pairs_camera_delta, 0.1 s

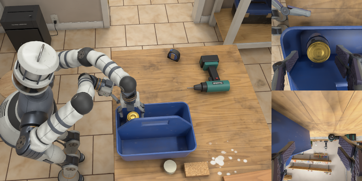R -42 20 1362, 90 32 28, 12 -82 55, 96. L -19 109 1244, 5 58 82, 100 -8 0, 84. Camera 1229, 0 -56 -83

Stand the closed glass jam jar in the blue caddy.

R: position x=+1 y=-3 z=-4 rotation rx=-0.2 ry=+0.4 rz=-0.1 | L: position x=-6 y=-34 z=-44 rotation rx=-2.0 ry=+2.9 rz=-1.9
